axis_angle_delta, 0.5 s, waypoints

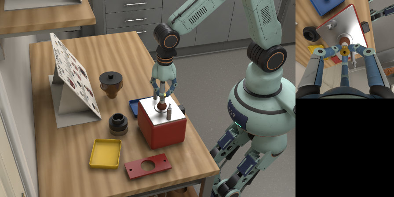R 426 -13 209, 0 -1 -100, -50 87 -1, 20, tips 0 -18 147, 16 9 146, -15 9 147. Base. Camera 895 928 1002, -31 -73 -61, -92 38 2

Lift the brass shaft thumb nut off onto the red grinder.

position: -2.6 -2.7 1.2; rotation: 0.00 -0.01 -1.00 25.0; gripper: 0.5; thumb: 0.0 1.2 -0.6; index: -1.3 -0.8 -0.7; middle: 1.4 -0.9 -0.8
